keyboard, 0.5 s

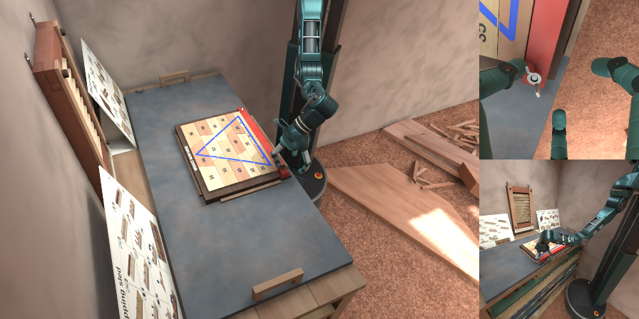R 184 788 747, 0 100 0, 99 0 16, 78, tips 0 -47 152, 41 24 153, -41 23 152. Base. Camera 872, 0 72 69, 100 -1 0

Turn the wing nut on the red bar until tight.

> d36 s9 thumb 0 -1 1 B 0 0 -0.1
